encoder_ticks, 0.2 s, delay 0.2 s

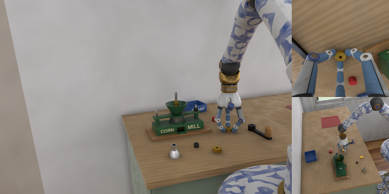R joints 11 40 -1 95 1 45 -45, 550 -98 16, 0 0 -100, 84 54 0, 27, tips 0 -22 147, 19 11 147, -19 10 147. Torso joints 579. Base. Camera -213 364 369, 96 -17 -23, -19 -98 -8
2172,2508,2040,3127,2059,2557,1535,27,0,-22,147,19,11,147,-19,10,147,579,0,0,2048

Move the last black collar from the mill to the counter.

2173,2489,2041,3124,2057,2578,1531,37,0,-26,147,23,14,147,-23,13,147,579,0,0,2048
